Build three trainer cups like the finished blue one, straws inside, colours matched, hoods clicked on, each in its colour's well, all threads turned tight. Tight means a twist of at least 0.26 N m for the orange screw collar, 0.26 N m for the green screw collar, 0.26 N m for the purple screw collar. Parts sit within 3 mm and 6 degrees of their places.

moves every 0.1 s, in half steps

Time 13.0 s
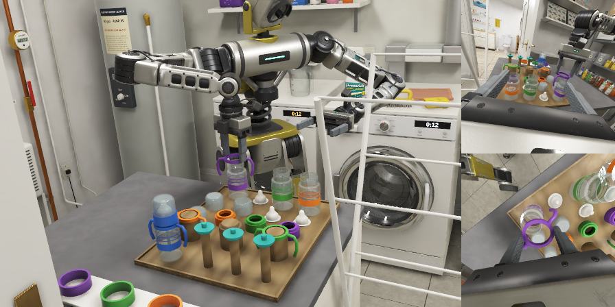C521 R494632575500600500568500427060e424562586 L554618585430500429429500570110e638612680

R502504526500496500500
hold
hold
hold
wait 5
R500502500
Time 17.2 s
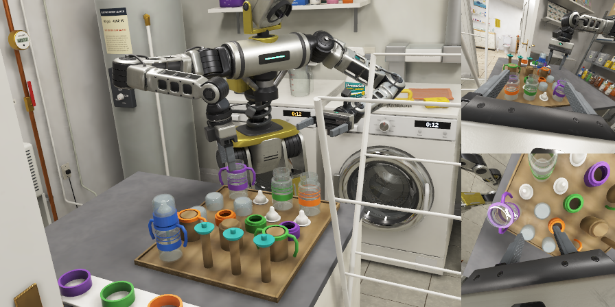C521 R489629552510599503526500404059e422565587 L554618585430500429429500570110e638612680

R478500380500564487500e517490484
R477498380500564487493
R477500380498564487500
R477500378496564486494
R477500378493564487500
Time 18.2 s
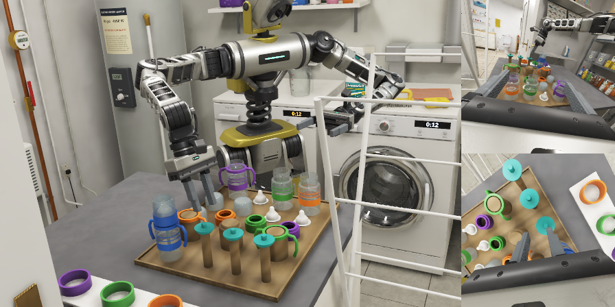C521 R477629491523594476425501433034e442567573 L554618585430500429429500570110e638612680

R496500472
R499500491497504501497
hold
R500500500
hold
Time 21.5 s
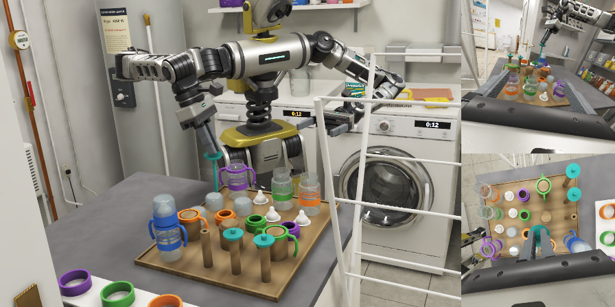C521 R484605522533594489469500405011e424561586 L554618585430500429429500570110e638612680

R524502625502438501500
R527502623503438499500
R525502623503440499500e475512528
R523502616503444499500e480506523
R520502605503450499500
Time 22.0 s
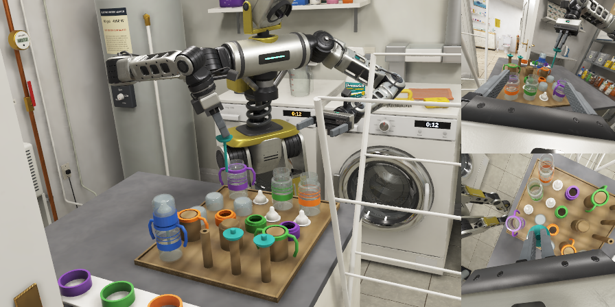C521 R490605555533594508523500403011e416565594 L554618585430500429429500570110e638612680

R514502582502460501500
R509502557500472500500
R507502531503484499500
hold
R500500500500500500500
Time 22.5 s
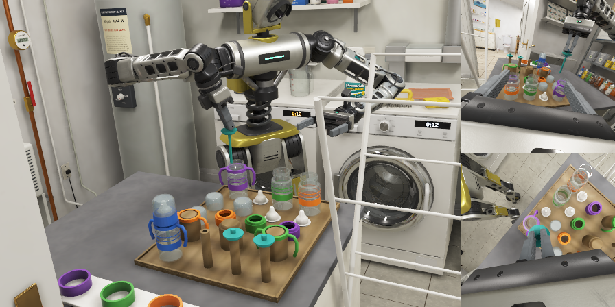C521 R493606568531594516544501410011e415566596 L554618585430500429429500570110e638612680

hold
hold
hold
hold
R506502521
R512506541
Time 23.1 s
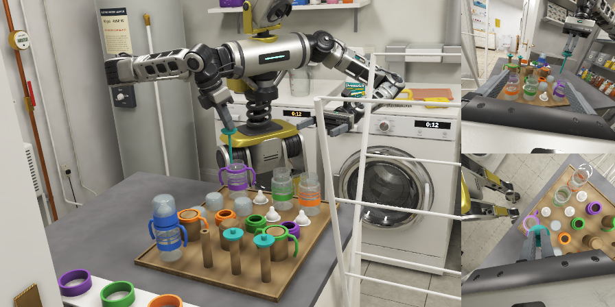C521 R493606569531594515544500410011e414566596 L554618585430500429429500570110e638612680

R514518548
R513536546
R508558530
R503572511
R502578501
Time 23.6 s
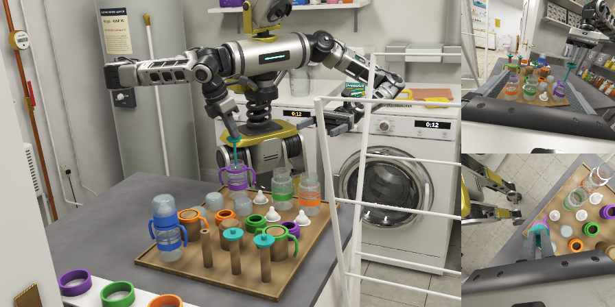C521 R496618578531594515544500410011e413569598 L554618585430500429429500570110e638612680

R500574500
R498560499
R498546499
R500534500
R500524500
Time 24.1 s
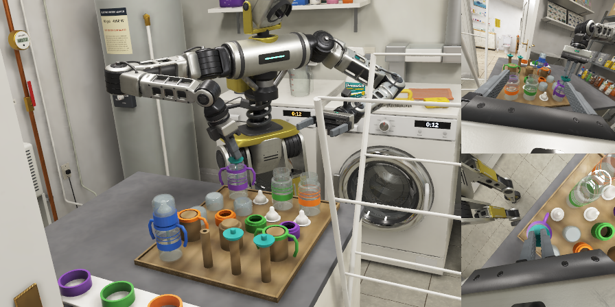C521 R496632578531594515544500410011e413571598 L554618585430500429429500570110e638612680

R500514500
hold
hold
R500500500
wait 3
R500500500500500500521
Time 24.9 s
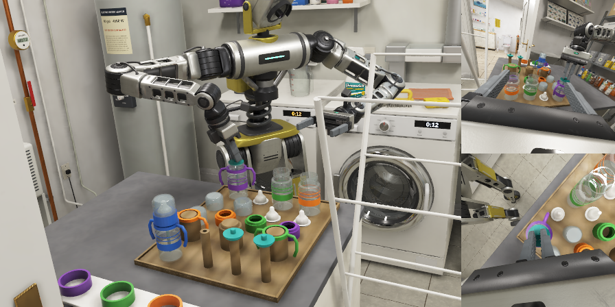C521 R496634578531594515544500410011e413572598 L554618585430500429429500570110e638612680

hold
hold
hold
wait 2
R506480494497510503500
R514462488495524509500
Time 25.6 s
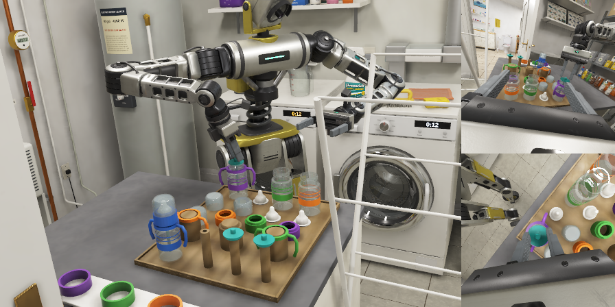C521 R496631577530595512539500408032e413571597 L554618585430500429429500570110e638612680

R530468478495550517500
R541488469496572526500
R547516464499582531500
R546540466501582530500e597468417
R537568474503568524500e595486431
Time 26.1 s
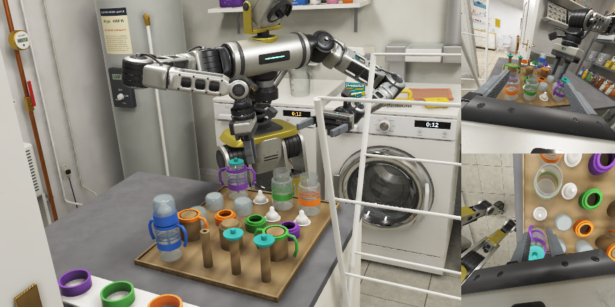C521 R507634569508600498475500403032e430564580 L554618585430500429429500570110e638612680

R524586482503550518500e579510449
R516582490503534509500
R510560495503522505500
R505532497501510503500
hold
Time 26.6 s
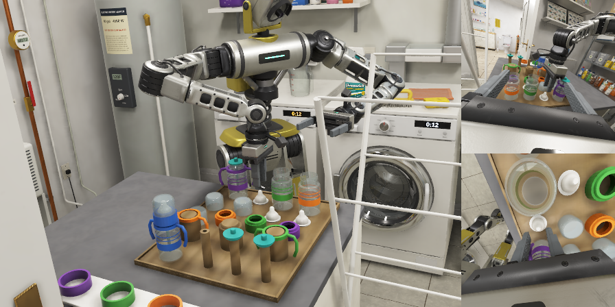C521 R511650567500600500453500412032e444568571 L554618585430500429429500570110e638612680

hold
R498500499500500500500
R500500500
hold
hold
R499516502
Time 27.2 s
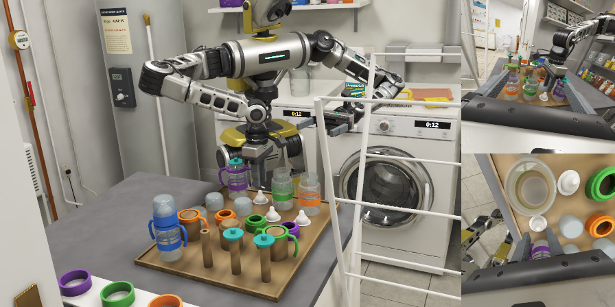C521 R511650567500600500453500412032e444568571 L554618585430500429429500570110e638612680

R499534502
R500540500
R500534500
R498520499
hold
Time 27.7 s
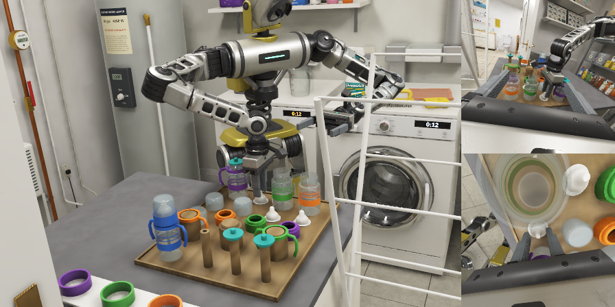C521 R511658567500600500453500412032e446572571 L554618585430500429429500570110e638612680

R500500500
R499500502500500500468
hold
R500500500
hold
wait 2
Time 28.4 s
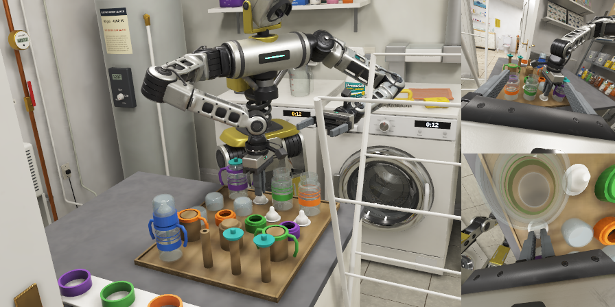C521 R511658568500600500453500412012e446572571 L554618585430500429429500570110e638612680

R500478500
R500452500
R500426500e482462509
R500408500
R500394500
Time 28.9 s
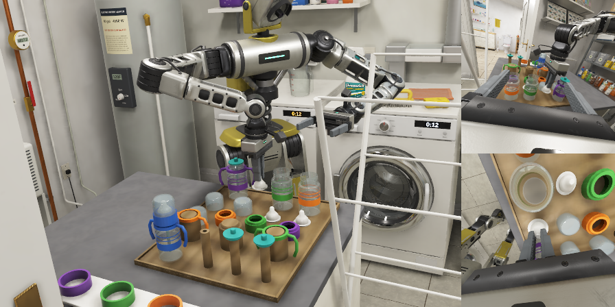C521 R511644567500600499453500412012e443565573 L554618585430500429429500570110e638612680

R497392501502498501500
R487406509502478501500
R474428517502454501500
R463460524500432500500e460492527
R456486528500420500500e457502531
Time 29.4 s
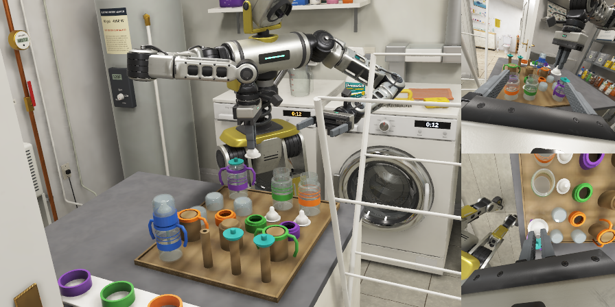C521 R506622571501600500482500402012e434559578 L554618585430500429429500570110e638612680

R453500529499416502500
R456502528500416500500
R461500524502428501500
R469500520502446501500
R484500512500470500500
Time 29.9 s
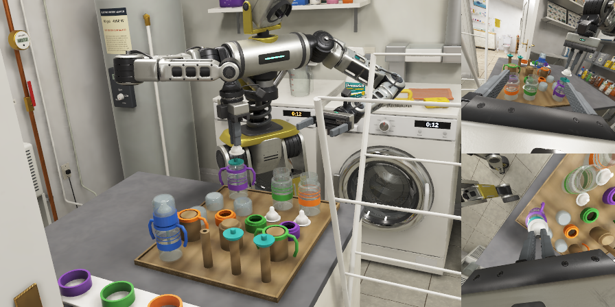C521 R495622578501600500548500412012e423563587 L554618585430500429429500570110e638612680

hold
R500500500499498502500
hold
hold
hold
hold
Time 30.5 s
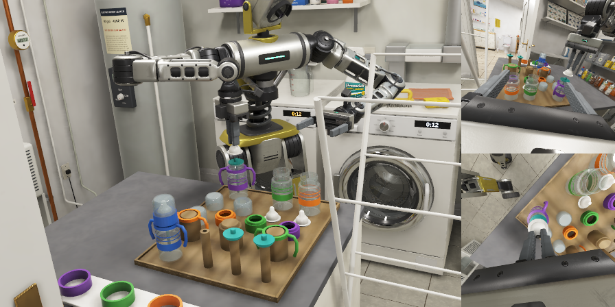C521 R494622578500600500552500415012e423563587 L554618585430500429429500570110e638612680

hold
hold
R502518501
R502534501
R500536500
R500528500
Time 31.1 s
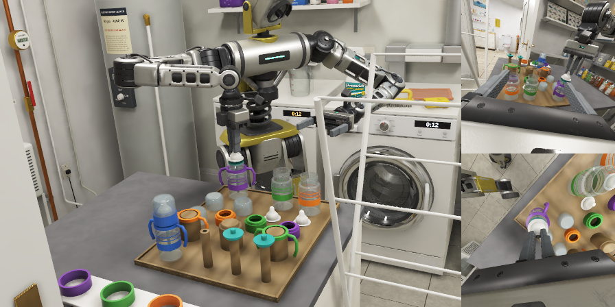C521 R494628578500600500552500415012e423565586 L554618585430500429429500570110e638612680

R499516502
hold
hold
hold
R500500500502500501520
hold
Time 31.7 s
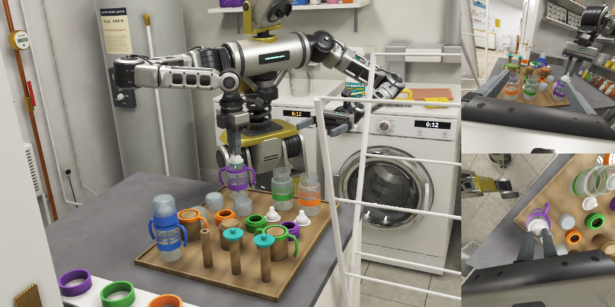C521 R494629578500600500552500415031e423565586 L554618585430500429429500570110e638612680

hold
R500500500
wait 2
R501480496499498497500
R506462487499494497507
R521468458498482499500e524476482
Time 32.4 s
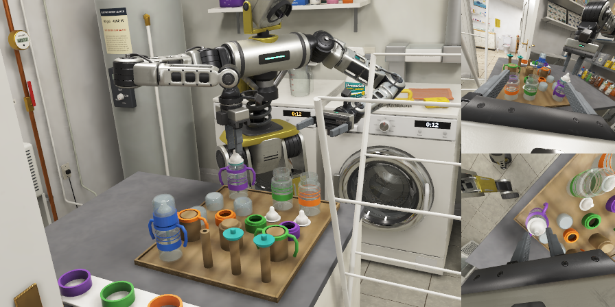C521 R495625577501600500554499416036e423565586 L554618585430500429429500570110e638612680

R537490428499468502509
R546518412500462500500
R547540410500460500506
R547548408500460500500
R549550408500458500507e574508458
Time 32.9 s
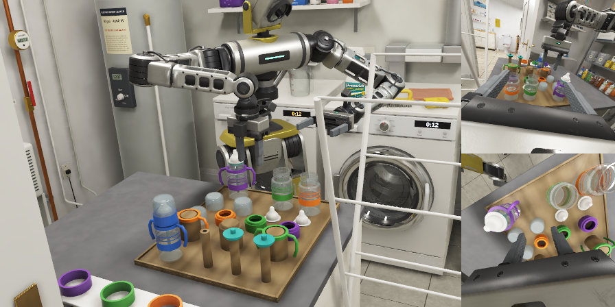C521 R506630555500600500579500438051e438563575 L554618585430500429429500570110e638612680

R549552408498458499500
R547552408498460499506
R547550408498460499500
R547550410498460499505
R545548416498462499500
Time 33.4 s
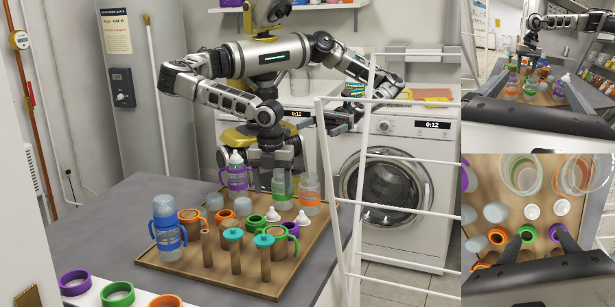C521 R519644531500600501596500472069e460569566 L554618585430500429429500570110e638612680

R541544423498466499503
R529534440498474499500
R521524460498482499500
R510512480498490499500
hold
